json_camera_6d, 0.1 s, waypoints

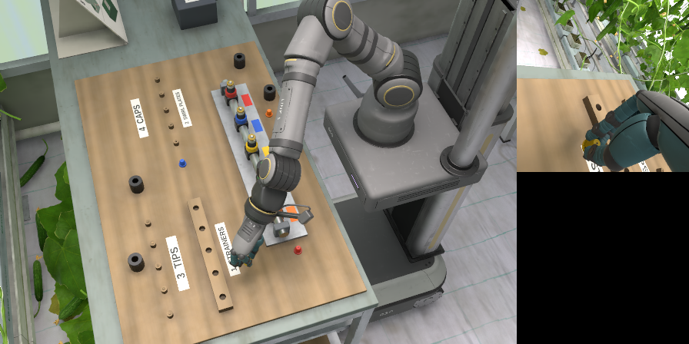R -23 178 1178, -1 57 82, -67 61 -42, 5, tips 12 26 105, 21 41 105, 6 45 105. Base. Camera 1135, 0 -57 -82
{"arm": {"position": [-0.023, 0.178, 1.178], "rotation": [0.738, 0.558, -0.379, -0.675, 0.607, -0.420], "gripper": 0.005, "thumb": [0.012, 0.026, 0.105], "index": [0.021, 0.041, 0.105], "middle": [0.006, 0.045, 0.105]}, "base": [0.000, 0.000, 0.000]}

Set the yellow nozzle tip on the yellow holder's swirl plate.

{"arm": {"position": [-0.023, 0.092, 1.176], "rotation": [0.739, 0.553, -0.385, -0.674, 0.607, -0.421], "gripper": 0.000, "thumb": [0.014, 0.036, 0.101], "index": [0.020, 0.038, 0.105], "middle": [0.005, 0.043, 0.103]}, "base": [0.000, 0.000, 0.000]}
